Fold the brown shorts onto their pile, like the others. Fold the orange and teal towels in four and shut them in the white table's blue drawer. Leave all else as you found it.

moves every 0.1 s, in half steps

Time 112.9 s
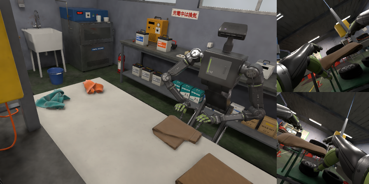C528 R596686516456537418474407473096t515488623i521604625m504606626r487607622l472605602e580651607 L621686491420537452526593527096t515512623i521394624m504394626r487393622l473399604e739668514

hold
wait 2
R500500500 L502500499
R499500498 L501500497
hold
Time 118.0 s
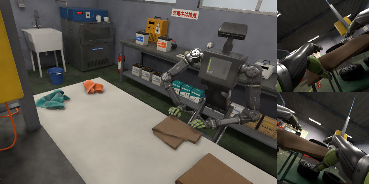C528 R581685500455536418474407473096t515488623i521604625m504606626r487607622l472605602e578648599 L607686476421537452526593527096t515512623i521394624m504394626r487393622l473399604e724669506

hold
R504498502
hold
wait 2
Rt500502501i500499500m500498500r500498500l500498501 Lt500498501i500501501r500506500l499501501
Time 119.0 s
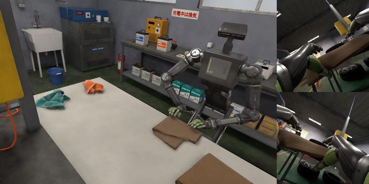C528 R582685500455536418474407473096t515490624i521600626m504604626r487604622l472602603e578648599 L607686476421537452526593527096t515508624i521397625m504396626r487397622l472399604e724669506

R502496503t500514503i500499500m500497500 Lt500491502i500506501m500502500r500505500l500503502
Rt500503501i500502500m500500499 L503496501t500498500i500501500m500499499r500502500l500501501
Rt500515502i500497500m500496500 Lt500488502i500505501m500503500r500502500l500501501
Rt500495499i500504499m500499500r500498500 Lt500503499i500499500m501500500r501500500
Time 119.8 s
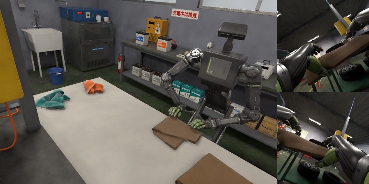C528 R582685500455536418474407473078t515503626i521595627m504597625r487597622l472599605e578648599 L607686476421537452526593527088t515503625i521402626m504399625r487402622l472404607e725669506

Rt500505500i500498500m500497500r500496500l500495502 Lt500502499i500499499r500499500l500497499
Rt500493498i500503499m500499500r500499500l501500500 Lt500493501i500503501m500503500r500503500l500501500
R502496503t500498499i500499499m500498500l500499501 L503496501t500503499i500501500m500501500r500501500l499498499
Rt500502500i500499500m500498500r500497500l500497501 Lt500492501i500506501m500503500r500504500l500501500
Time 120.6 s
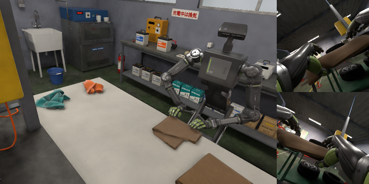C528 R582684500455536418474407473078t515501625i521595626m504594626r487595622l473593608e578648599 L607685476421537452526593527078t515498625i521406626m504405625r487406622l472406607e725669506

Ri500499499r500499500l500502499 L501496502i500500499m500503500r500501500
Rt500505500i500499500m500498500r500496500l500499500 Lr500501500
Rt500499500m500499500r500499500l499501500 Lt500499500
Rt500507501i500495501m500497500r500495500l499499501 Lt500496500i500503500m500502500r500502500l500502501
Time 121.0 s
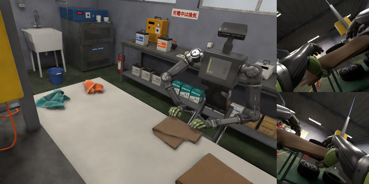C528 R582684500455536418474407473076t515502625i521594626m504593626r487592622l473591609e578648599 L607685476421537452526593527077t515499624i521407625m504407625r488407622l472406607e725669506

R504496502t500499500i500500499m500499500r500499500l499502500 L502498503t500492501i500504501r500506500l500505502
Rt500501499i500498499m500498499r500499500 Lt500497500i500502500r500501500l500504501
Rt500501500i500499500m500498500r500498500l500498501 Li500501500m500502500r500501500l501500500
Rt501522499i500488501m500492500r500496500l500497501 Lt500502500r500499500l500498499
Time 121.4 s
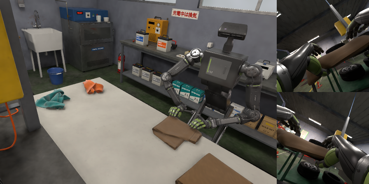C528 R582684501455536418474407473069t515506625i521590626m504589625r487589622l472590609e578648599 L607685476421537452526593527071t515496624i521410625m504410625r488410622l473410609e725669506

Rt500503500i500497500m500499500r500497500l500499500 Lm500501500
Rt501512499i500491500m500496500r500495500l500496500 Lt500498500i500502500m500502500r500502500l500501500
Rt500491499i500503499m500501500r500501500l500502500 L503496501t500492500i500503500r500506500l500505501
Rl500502500 L504496502t500498500i500501500r500501500l500503501
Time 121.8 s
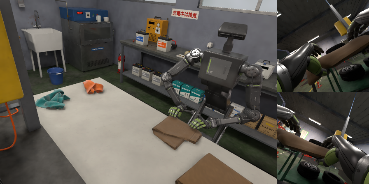C528 R582684501455536418474407473058t516512624i521584625m504586625r487586622l472589609e578648599 L607685476421537452526593527065t515492624i521413625m504412625r488414622l473412609e725669506

Rl500501500 Li500501500m500501500r500501500l500503500
Rl501500500 Lr500499500l500498500
Rl500501500
Rt500502500i500497500m500498500r500498500l500499500 Lt500497500i500502500m500502500r500502500l500499500
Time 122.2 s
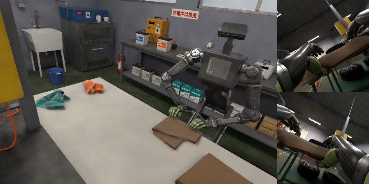C528 R582684501455536418474407473065t515507624i521587625m504587625r487588622l472590609e578648599 L608685477421537452526593527067t515494624i521413625m504412625r488413622l472411609e725669506

R502496503t500506500m500499500r500493500l500493500 Lt500492500i500504500r500505500l500505500
Rt500502500m500499500r500498500l500495500 Lt500498500i500501500r500501500l500504500
Rm500499500l500502499 L501496502499502503500t500499500i500501500m500502500r500501500l500503500
Rt500502500i500497500m500498500r500499500l500501499 Lt500498500i500502500m500502500r500502500
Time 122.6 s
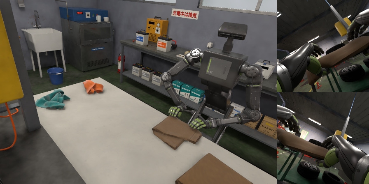C528 R582684501455536418474407473060t515510624i521584625m504585625r487585622l473586609e578648599 L607685477420536452526593527061t515491624i521416625m504415625r488416622l473416609e725668506

Rt500506500i500496500r500495500l500497500 L503498501500500500500t500493500i500504500r500505500l500503500
Rt500502500i500498500r500499500l500498500 L504498502t500499500i500501500m500501500r500501500l500501500
R504498502m500497500r500499500l500499500 L502496503t500490500i500506500m500504500r500504500l500503500
Rr500501500l500501500 Lt500501500i500501500m500503500r500499500l500498500
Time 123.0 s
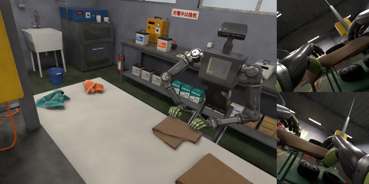C528 R583684501455536418474407473055t516512624i521581625m504582625r487582622l473583609e578648600 L608685477420536452526593527050t515484624i521421625m504418625r488420622l473418609e726668506

Rl500501500 Li500499500
Rt500503500i500499500r500494500l500495500 Lt500502500i501500500m500503500r500501500l500501500
R501496502t501519498i500490500m500495499 Li500501500r500502500l500502500
R501496502500498500500t502533493i499482498m500491498 Lt500498500i500502500
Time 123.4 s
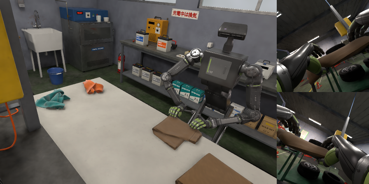C528 R583684501455536418474407473039t516523623i521575625m504578625r487577622l473578609e578648600 L608685477420536452526593527052t515487624i521420625m504421625r488420622l472418610e726668506

Rt502535490i499480497m500489498r500496500l500497500
R501498502500500500500t501518495i500487498m500491499r500493500l500493500 Lt499498500
R501498502t499502500i500493499m500494500r500491500l500491500 Lt499497500i500502500m500502500r500502500l500501500
Rt499496502i500496499m500498500r500495500l500495500 L504498502t500493500i500504500r500506500l500507500
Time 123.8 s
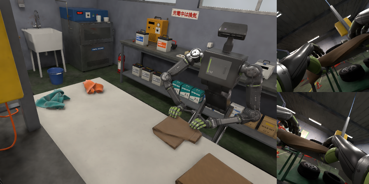C528 R583684501455536418474407473013t517540620i521567625m504569624r487570622l472570609e577648600 L608685477420536452526593527048t515485625i521422625m504422625r488422622l472419610e726668506

R501498502t498488504i500502500m500502501r500501500l500503500 L504496502t500499500i500501500r500503500l500503500
Rt498480504i500508501m500506501r500506500l500508500 Lt501490498i500506499m500503499r500506500l500506500
Rt499481503i500509501m500506501r500506500l500508500 Lt499500500i500501500m500501500r500499500l500498500
Rt500485501 Lt500501500i500499500
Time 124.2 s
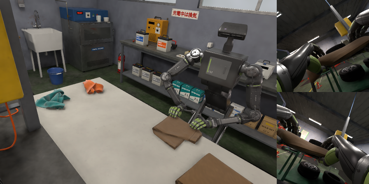C528 R583684501455536418474407473040t515520624i521575626m504575625r487576622l472578609e577648600 L608684477420536452526593527040t515480624i521426625m504424625r488425622l472423610e726668506

Rt500493500 Lt499504500
Rt500499500 L501498502t500502500
Rt500504500i500497500m500498500r500498500l500499500 Lt500499500i500502500m500502500r500502500l500501500
Rt501513499i500494499r500494500l500494500 Lt501493500i500503500r500506500l500506500
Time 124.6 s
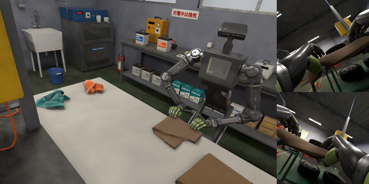C528 R583684501455536418474407473041t515518624i521575625m504575625r487575622l472578609e577648600 L608685477420536452526593527043t515483624i521425625m504425625r488425622l472422610e726668506

R504496502t502528493i500486497m500493498 Lt500499500i500501500r500502500l500502500
Rt503537487i500480495m500489497r500495499l500494500 L501496502t501490498i500505499m500503499r500505500l500506500
Rt502523492i500487497m500491498r500495499l500495500 Lt499500500i500501500m500501500r500498500l500499500
Rt500506499i500493499m500495500r500494500l500494500 Lt500499500r500503500l500504500
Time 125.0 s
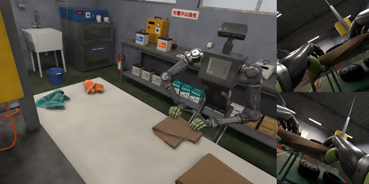C528 R583683501455536418474407473010t517541620i521565624m504567624r487569621l472570609e577648600 L608684477420536452526593527035t515478624i521428625m504427625r488428622l472426610e726668506

Rt500500501i500495499m500497500r500494500l500495500 Lt500494500i500503500m500502500r500503500l500503500
Rt500498501i500497499m500499500r500497500l500498500 Lt501480496i500510498m500506499
Rt499492503i500502501m500502501r500501500l500503500 L504498502t503468489i499517495m500510497r500503500l500503500
R501498502t499487503i500506501m500504501r501504499l500506500 Lt502475491i499514497m500509498r500504500l500504500
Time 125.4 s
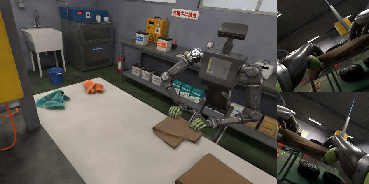C528 R583683501455536418474407473018t516533623i521566625m504567625r487568622l472569609e577648600 L608684477420536452526593527007t517458619i521437623m504435623r488433622l472431610e726668506

Rt499487502i500506501m500504501r501505499l500506500 Lt500492497i500506499r500505500l500505500
Rt499490501 L500498500t499500501i500504500m500502501r500505500l501505500
Rt499497500i500499500m500498500r500499500l500499500 Lt499503502i500503500r500504500l501504499
Rt500508499m500498500r500494500l500494500 Lt499503501i500502500m500501500r500502500l500501500
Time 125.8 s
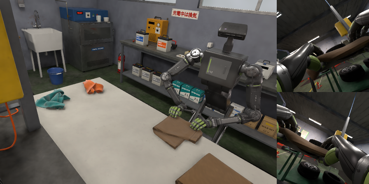C528 R583683502455536418474407473032t515522624i521569625m504569625r488570621l472572610e577648600 L608684478420536452526593527010t516462622i521438624m504436624r488438622l473437609e726668506

Rt501522495i499492498m500496498 L500498500t499507502i500498500m500498500r500498500l500497500
R501498502t503532489i499486496m500493497 Lt499511503i500495501m500496501r500494499l500494500
Rt503526490i499487497m500493498r500498500 Lt499510502i500494501l500494500
Rt502511496i500492498m500496499r500497500l501498500 Lt499508501
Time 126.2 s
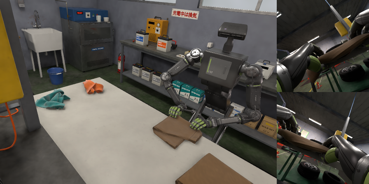C528 R583683501455536418474407473009t516541621i520564624m504566624r488567622l472567610e577648600 L608684477420536452526593527026t515473624i521433625m504433625r488432621l472430609e726668506

Rt501506499i500494499m500497500r500496500l501497500 Lt499502500i500501500m500502500r500501500l500501500
Rm500496499r500495500 Lt500492499m500501500r500506500l500506500
R504498502t501505499m500497500l500498500 Lt501485497i500506499m500503499
Rt500502500i500496500r500496499l500498500 Lt501484496i500506499m500503499
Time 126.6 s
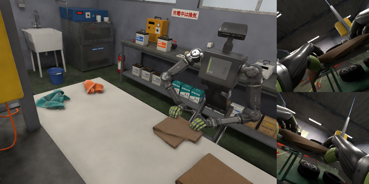C528 R583683502455536418474407473011t516539622i521564625m504565625r488564622l473564610e577648600 L608684478420536452526593527015t516466623i521436625m504435625r488437621l472435609e726668506

R501498502t500499500i500498500m500498500r500496499 L504496502
Rt500499501l500498500 L503496501t500494498r500501500l500501500
Rt500499501i500499500r500495499 Lt500499500i500501500r500502500
Rt500503499i500497499 Ll500501500
Rt501511496i500494498m500496499 Lt500494499i500505499m500503500l500501500
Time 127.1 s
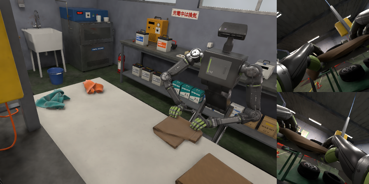C528 R583683502455536418474407473013t516536623i521563625m504564625r487563622l473562609e577648600 L609684478420536452526593527010t516462622i521437625m504436625r488439621l472437609e727668506

R501498502t502520493i500489497m501494498l500499500 L501498502t501489497i500507498m500504499l500501500
Rt504531485i499483494m501490497 Lt501486495i500508497m500505498r500502500l500502500
R504498502t505536479i499479491m501488495 L501496502t501485494i500509497m500505498r500503500e501502509
Rt505535479i499478491m500488495r501492497l500499500 Lt501485494i499510497m500506498
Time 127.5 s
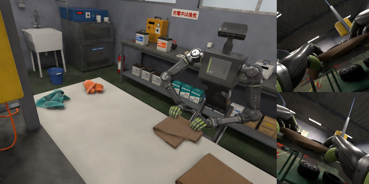C528 R583683502455536418474407473007t516541622i521563625m505563625r487563622l473561610e577648600 L609684478420536452526593527006t516459622i521438625m504438624r487440622l472439609e727669507

Ri499477491m500488495 Lt501484494
Rt505535479l500499500 L504498502t502483493i499511496l500501500
R502498503i499476490m501487495l500499500 Lt502482492i500512496m500506498
Rl500499500 Lt501487495i500510497m500505498r500502500l500501500
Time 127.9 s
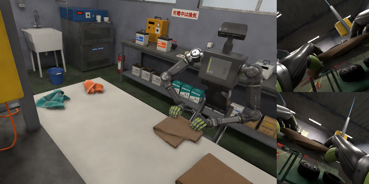C528 R584683502455536418474407473006t515541622i516563625m504562625r487561622l472559610e577648601 L609684478420536452526593527006t516458622i521438625m504438625r487440622l472440609e727669508

Rt506535478
L503498501t501484493i499512496m500506498r500503499
Lt502479490i499515495m500508497l500501500
Lt503475488i499517494m500509497
Lt504471484i500520492m501510496
Rl500499500 Lt505468481i500523491m501512495
Lt505465478i499524489m501513494r500503500l500501500
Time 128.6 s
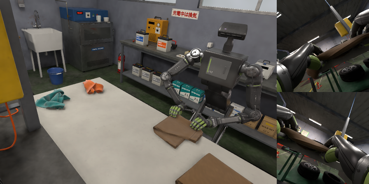C528 R584683502455536418474407473006t515541622i516563625m504562625r487561622l472559610e577647601 L609683478420536452526593527005t517458622i523438625m504439625r487441622l472441609e727669508

Rt506535479 Lt504466479i497524490
Lt502472485i495520493m500511496
Lt499478490i493515495m500509497r501504499l500501500
Lt498484494i493511496m500507498l501502500
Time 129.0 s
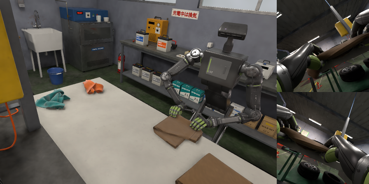C528 R584683502455536418474407473006t515541622i516563625m504562625r487561622l472558610e577647601 L609683478420536452526593527005t518458622i523438626m504439625r487442623l472442609e727669508

L499498503t500481492i498515495m500508497r500504499
Rm500487495 L501498502t501476489i499517494m500509497r500503499l500501500
Lt502472485i498520492m500511495
Lt503468482i498522491m501512495
Rt506536478 Lt504465479i498525490m501513494
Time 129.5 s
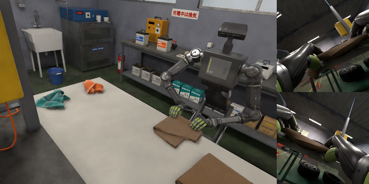C528 R584683502455536418475407473006t515541622i516563625m503562625r487561622l472558610e577647601 L609683478420536452526593527004t517458623i521438626m504440626r487443623l472444609e727669508

Ri504475490 Lt505463476i498526488
R498490501502500496500e490490499 L500490500502500499500t503463478i495525489r501503499l500501500
R496478498506500494500 L497476499504500495500t501469484i493520492m500512495r501504499
R494464494507500493500 L495464496507500493500t500477489i495517494m500509496
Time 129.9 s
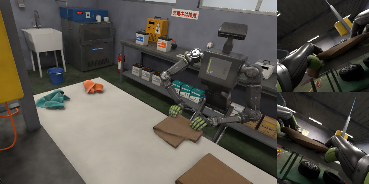C528 R584681502456539419473408471006t515541622i516563625m503561625r488559621l472558610e575646601 L609682478421538453527592528004t518458623i523438626m504440626r488444623l472444609e728669508

R491454494508502490500 L494452494509498492500t500483493i497515495m500508497l500501500
R487446491510502489500 L492446491511498491500t501479491i499517494m500509497r500503499
R489442490510500489500e474462507 L491444489511500491500t502474487i498520492m501510496
R487440487510500489500e473460503 L489440486511500491500t503469484i499522491m501511495
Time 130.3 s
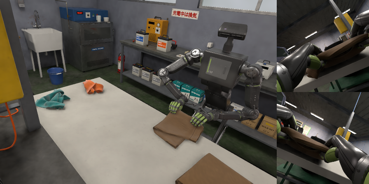C528 R581670500459548422465413465005t515541622i516563625m503561625r488559621l472558610e570639603 L606671476424547456534587536004t517459623i521438626m504441626r487446622l472445609e727670515

R484442486512500490500e475462502 L487438482510498489500t503466480i499524490m501512494
R482444483512500490500m501487495e477462501 L486440481510500489500t504462477i498526488m500513493
R483444480510500489500e478462499 L485444484511500488500t504460475i495527488m500514493
R480444480510500489500l500499500e481460496 L483446480512500490500
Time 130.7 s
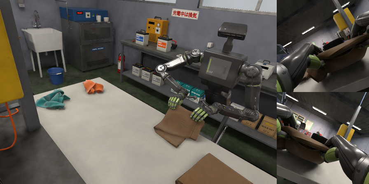C528 R578659496464558427459420457005t516541622i516562625m503560625r488558621l472558610e565631603 L603659472428557460540581543004t518458623i523438626m503442626r487446622l472445609e723668504

R478446481511500491500e481460493 L482448478512500490500l500501500
R478448481511500491500e483460492 L482448478511500491500i497528487
R478454481510500489500i504475490e486464490 L484454479508500490500
R482462483507502493500r500496499e489470490 L487462482509500492500
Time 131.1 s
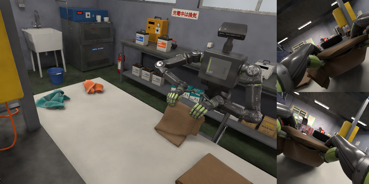C528 R573648491469566432453427451005t516541622i517562625m503560625r488558621l472557610e561622601 L599649468433565465547574548003t517458623i522438626m502442625r487446622l472446609e715662491

R487470487506502494500t505537478e492476491 L490470485508500495500
R493482493 L496480490
R497492499r501496498 L501492497
R501496502500500500500t504538477i501474489m502487494l500499500
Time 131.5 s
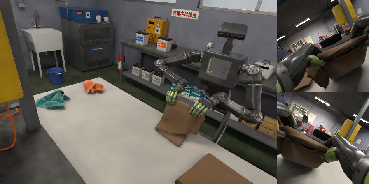C528 R571645489470569434450430449005t517541623i519562625m503560625r487557621l472557610e560619600 L597645466435568468549571551003t517458623i522438626m502442625r487446622l472446609e712660487

hold
Rm501487494r500496499
hold
hold
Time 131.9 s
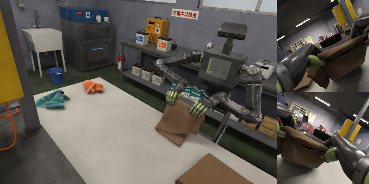C528 R571645489470569434451430449005t517541623i518562625m504560625r488556621l472556609e560619600 L597645466435568467549571551003t517458623i522438626m502442625r487446622l472446609e712660487

Rr501496498
Rr501495498 L503496501
hold
Rr500496499
hold
hold
Rr501495498
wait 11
R494488494502500499500 L496488493501500497500
R487480487504500495500 L489478486504498495500
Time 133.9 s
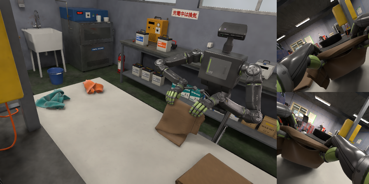C528 R571644489471569434451430448005t517541623i518562625m504560625r488556621l472556609e560618599 L596645465435569467549571551003t517458623i522438626m502442625r487446622l472446609e711659486

R480472480506500494500 L482470478506498494500
R475466475507500493500 L478464473507500493500
R473458472509500492500 L475460471509500492500
R472456470509500492500e493454478 L474456469509500492500
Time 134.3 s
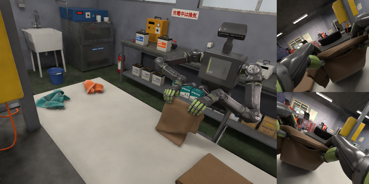C528 R566638483475574438447436445005t517541623i518562625m504560625r488556621l472556609e559612596 L591638460439574471553565555003t517458623i522438626m502442625r487446622l472446609e702653480

R472456470509500492500e495454477 L473454468509500492500
R472456470509500492500e498458478 L473456468509500492500
R471460473509500492500e499460477 L474458469509498492500
R474462474507500493500 L477460472509498492500
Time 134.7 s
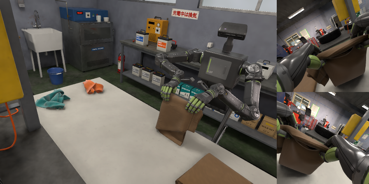C528 R559629477479580443444443440005t517541623i518562625m504560625r488556621l472556609e558603591 L584630453444579476557558559003t517458623i522438626m502442625r487446622l472446609e693644474

R480468480506500494500 L483466477507500493500
R486472485504502495500 L488472484505500497500
R491484494 L495484492
hold
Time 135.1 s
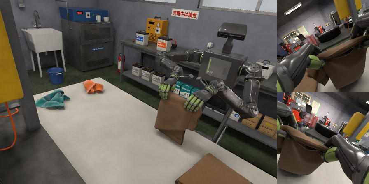C528 R556625473482582446441447439005t517541623i518562625m504560625r488556621l472556609e559598588 L581625449447582479559553561003t517458623i522438626m502442625r487446622l472446609e687639472

hold
hold
R501496502 L504494500
R501486502e501484497 L504484500e501480497
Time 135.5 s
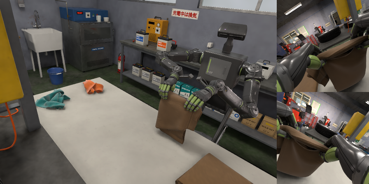C528 R556624473482582446441447439005t517541623i518562625m504560625r488556621l472556609e559598588 L581625449447582479559553561003t517458623i522438626m502442625r487446622l472446609e687639472

R501468502e500468500 L503466501e501464497
R499452503e500458500 L503452501e499454498
R500448504e500454500 L503448501e496452498
R502448503e500454500 L504448500e496454498
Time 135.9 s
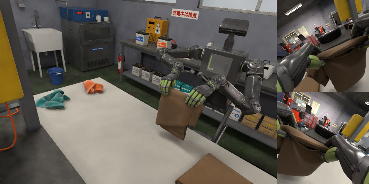C528 R556616473482582446441447439005t517541623i518562625m504560625r488556621l472556609e559590588 L581616449447582479559553561003t517458623i522438626m502442625r487446622l472446609e687630471

R502456503e501460497 L504456500e497458499
R501464502e501466497 L504464500e501462502
R499476503e502474499 L503476501e502470503
hold
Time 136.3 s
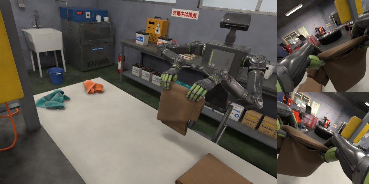C528 R556608473482582446441447439005t517541623i518562625m504560625r488556621l472556609e559582588 L581608449447582479558553561003t517458623i522438626m502442625r487446622l472446609e687622471

hold
R502500503 L506498501
hold
hold
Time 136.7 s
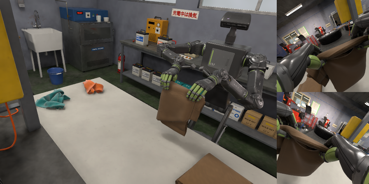C528 R556608473482582446441447439005t517541623i518562625m504560625r488556621l472556609e559582588 L581609449447582479559553561003t517458623i522438626m502442625r487446622l472446609e688622472

B500501500
B504505500
B510514499
B517523498
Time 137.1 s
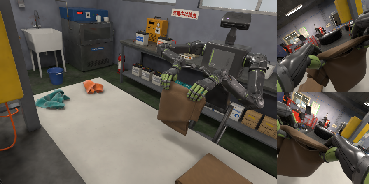C528 R556608471482582445441447439005t517541623i518562625m504560625r488556621l472556609e559582585 L581608448447582479559554561003t517458623i522438626m502442625r487446622l472446609e688622468

B523532498
B528539498
B532545497
B535549497
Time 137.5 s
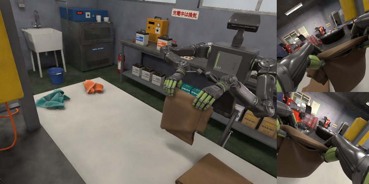C528 R559608450482582446441447439005t517541623i518562625m504560625r488556621l472556609e563582565 L584609426447582480559553561003t517458623i522438626m502442625r487446622l472446609e691622448

R500496507500500500500 B537552497
B537552496
B537552496
B535549497
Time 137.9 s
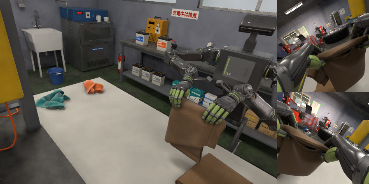C528 R563608424481582446440447440005t517541623i518562625m504560625r488556621l472556609e568582540 L587609400447582480560553560003t517458623i522438626m502442625r487446622l472446609e695622420

B532546498
B528540498
B524533498
B518525498
